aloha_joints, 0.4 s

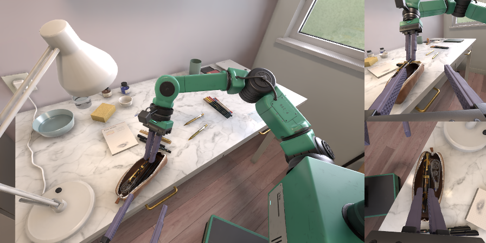R joints -57 145 55 73 -36 71 -55, 513 -59 92, 4 47 -88, 98 -20 -6, 10. L joints 22 44 -16 96 -52 71 -73, 446 76 107, 9 -99 -7, -100 -9 0, 80. Torso joints 496. Camera 341 197 539, 21 -70 -68, -93 -36 8
[0.386, 0.765, -0.280, 1.671, -0.900, 1.234, -1.276, 1.00, -0.994, 2.525, 0.954, 1.273, -0.624, 1.233, -0.955, 0.13, 0.496]

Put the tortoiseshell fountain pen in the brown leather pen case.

[0.387, 0.764, -0.281, 1.669, -0.900, 1.234, -1.277, 1.00, -1.035, 2.522, 0.939, 1.259, -0.603, 1.240, -0.969, 0.00, 0.496]
